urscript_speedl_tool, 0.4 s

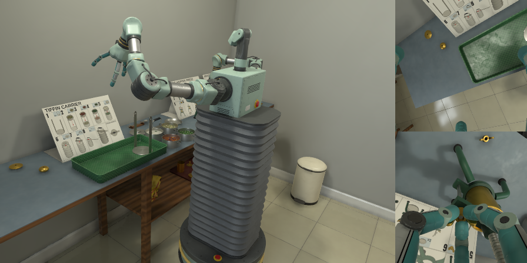R 157 566 2224, -8 100 -3, -63 -7 -77, 9, tips 0 -11 146, 9 6 146, -13 9 147. L -376 302 1373, -46 87 16, 54 14 83, 142, tips 0 82 147, 71 -41 147, -71 -41 147. Base. Camera 1564, 3 38 93, 100 -7 0

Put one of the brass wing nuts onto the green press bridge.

speedl(in_tool([-0.005, 0.000, 0.004, -0.08, -0.03, 0.00]), a=5) # right
rq_move(231) # right
set_thumb([0.000, -0.033, 0.015]) # right
set_index([0.033, 0.014, 0.016]) # right
set_middle([-0.047, 0.031, 0.028]) # right
speedl(in_tool([-0.001, 0.000, -0.001, 0.00, 0.00, 0.00]), a=5) # left
rq_move(0) # left
set_thumb([0.000, 0.000, 0.000]) # left
set_index([0.000, 0.000, 0.000]) # left
set_middle([0.000, 0.000, 0.000]) # left
set_base([0.000, 0.000, 0.000])
